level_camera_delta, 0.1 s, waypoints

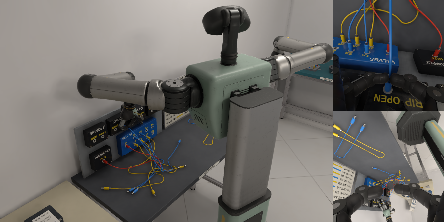R 503 744 1624, -53 82 -23, 39 0 -92, 16, tips 0 -18 129, 23 101 130, 0 16 131, -23 102 129. L -228 857 1406, -16 97 19, -63 5 -77, 1, tips 0 11 129, 23 -88 141, 0 -7 131, -23 -77 145. Base. Camera 1077, -1 47 88, 100 2 0

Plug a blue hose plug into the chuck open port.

R500500500500501500500t500499500i500502499m500500500r500499501 L501500500499500501499t500501498i500494496m500500497r500488494 B500500500
